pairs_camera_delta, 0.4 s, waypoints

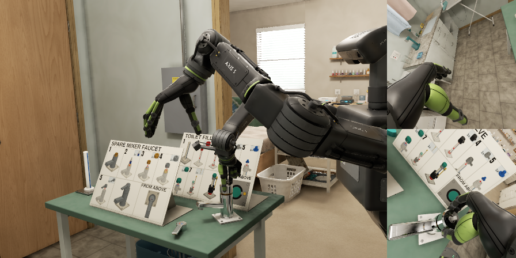R 123 214 1379, 3 99 15, 29 -16 94, 40, tips 15 20 124, 23 75 125, 6 75 125, -10 42 56, -22 42 51. L -47 4 903, 5 99 16, 99 -3 -11, 96, tips 15 12 123, 21 -106 124, 4 -106 125, -13 -107 122, -28 -104 102. Base. Camera 572, -5 -99 -16

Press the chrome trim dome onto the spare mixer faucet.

R: position x=+1 y=+10 z=+2 rotation rx=+0.5 ry=+0.2 rz=-0.8 grip=-15 thumb thumb_x=+6 thumb_y=+48 thumb_z=-22 index index_x=-3 index_y=-27 index_z=-8 middle middle_x=-1 middle_y=-26 middle_z=-10 ring ring_x=+0 ring_y=+0 ring_z=+0 little little_x=+0 little_y=+0 little_z=+0 | L: position x=+0 y=+0 z=+0 rotation rx=+0.0 ry=+0.0 rz=+0.1 | base forward=+0 left=+0 turn_left=+0.0
